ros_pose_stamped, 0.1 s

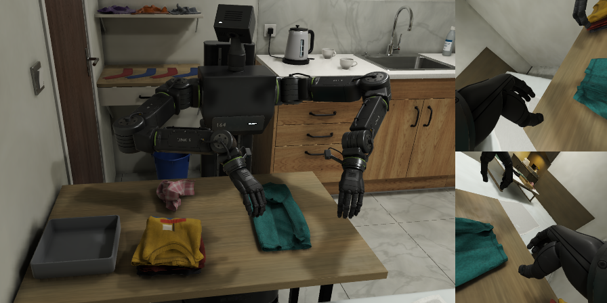R 574 -41 883, 15 8 -98, 87 46 18, 34, tips 13 16 105, 17 63 105, 3 62 105, -10 63 102, -24 65 91. L 613 199 883, 16 -8 -98, -87 46 -18, 34, tips 12 -16 105, 17 -63 106, 3 -63 106, -11 -63 102, -23 -65 92. Base. Camera 1481 -286 1489, -89 16 -42, 17 99 2
right_pose: {position: {x: 0.5741, y: -0.0413, z: 0.8825}, orientation: {x: 0.513, y: 0.854, z: 0.076, w: 0.045}}
right_gripper: {position: 0.0343}
right_thumb: {thumb_x: 0.0127, thumb_y: 0.0155, thumb_z: 0.1047}
right_index: {index_x: 0.0174, index_y: 0.0625, index_z: 0.1055}
right_middle: {middle_x: 0.0034, middle_y: 0.0624, middle_z: 0.1055}
right_ring: {ring_x: -0.0103, ring_y: 0.0629, ring_z: 0.1019}
right_little: {little_x: -0.0235, little_y: 0.0653, little_z: 0.0913}
left_pose: {position: {x: 0.6126, y: 0.1993, z: 0.8829}, orientation: {x: -0.515, y: 0.853, z: -0.077, w: 0.045}}
left_gripper: {position: 0.0339}
left_thumb: {thumb_x: 0.0124, thumb_y: -0.0160, thumb_z: 0.1049}
left_index: {index_x: 0.0175, index_y: -0.0625, index_z: 0.1055}
left_middle: {middle_x: 0.0034, middle_y: -0.0626, middle_z: 0.1055}
left_ring: {ring_x: -0.0106, ring_y: -0.0631, ring_z: 0.1023}
left_little: {little_x: -0.0230, little_y: -0.0647, little_z: 0.0918}
base: {forward: 0.0000, left: 0.0000, turn_left: 0.000}

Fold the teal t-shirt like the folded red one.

right_pose: {position: {x: 0.5759, y: -0.0372, z: 0.8793}, orientation: {x: 0.515, y: 0.853, z: 0.074, w: 0.045}}
right_gripper: {position: 0.0340}
right_thumb: {thumb_x: 0.0126, thumb_y: 0.0158, thumb_z: 0.1046}
right_index: {index_x: 0.0174, index_y: 0.0624, index_z: 0.1055}
right_ring: {ring_x: -0.0104, ring_y: 0.0636, ring_z: 0.1019}
right_little: {little_x: -0.0234, little_y: 0.0659, little_z: 0.0913}
left_pose: {position: {x: 0.6111, y: 0.1916, z: 0.8796}, orientation: {x: -0.517, y: 0.852, z: -0.075, w: 0.044}}
left_gripper: {position: 0.0336}
left_thumb: {thumb_x: 0.0122, thumb_y: -0.0154, thumb_z: 0.1049}
left_index: {index_x: 0.0176, index_y: -0.0633, index_z: 0.1055}
left_middle: {middle_x: 0.0033, middle_y: -0.0625, middle_z: 0.1055}
left_ring: {ring_x: -0.0106, ring_y: -0.0638, ring_z: 0.1023}
left_little: {little_x: -0.0230, little_y: -0.0654, little_z: 0.0918}
base: {forward: -0.0001, left: 0.0000, turn_left: 0.000}
